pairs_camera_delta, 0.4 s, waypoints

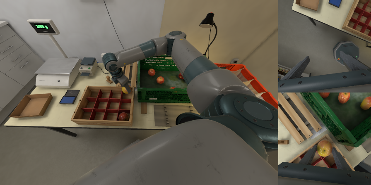R -96 -32 679, 16 44 88, 68 60 -42, 65. L -540 213 252, 0 58 81, 88 -39 28, 128. Base. Head -29 55. Camera 679, 0 -58 -82

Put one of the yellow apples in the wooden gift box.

R: position x=-1 y=+40 z=+57 rotation rx=+0.0 ry=-0.1 rz=+0.0 grip=-6 | L: position x=+0 y=+0 z=+0 | base forward=+0 left=+0 turn_left=+0.0 | head pan=+0.0 tilt=-0.1
